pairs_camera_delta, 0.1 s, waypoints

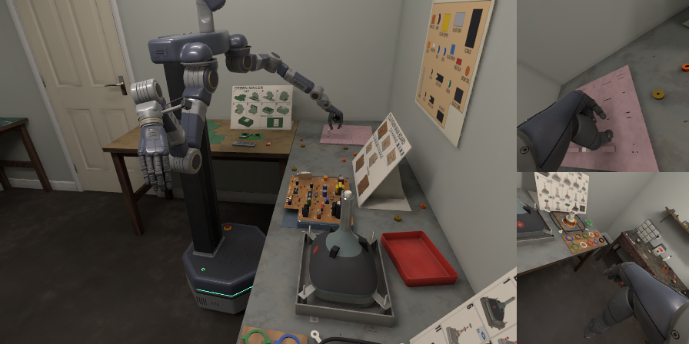R -254 10 852, 6 89 46, 25 43 -87, 96, tips 15 -12 123, 21 106 124, 4 106 125, -13 107 122, -28 104 102. L 450 -263 1798, 5 89 46, -100 8 -5, 12, tips 15 -27 125, 15 -66 126, 6 -43 74, -10 -40 66, -22 -39 60. Base. Camera 1443, -6 -89 -46

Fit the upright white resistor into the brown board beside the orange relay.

R: position x=+0 y=+1 z=-1 rotation rx=+0.1 ry=+0.0 rz=-0.1 | L: position x=-1 y=-13 z=+46 rotation rx=+0.1 ry=+3.0 rz=+1.1 grip=-1 thumb thumb_x=+0 thumb_y=+0 thumb_z=-1 index index_x=+0 index_y=+0 index_z=+0 middle middle_x=+0 middle_y=+0 middle_z=-1 ring ring_x=+0 ring_y=+0 ring_z=-1 little little_x=+1 little_y=-1 little_z=-1 | base forward=+0 left=+0 turn_left=+0.0
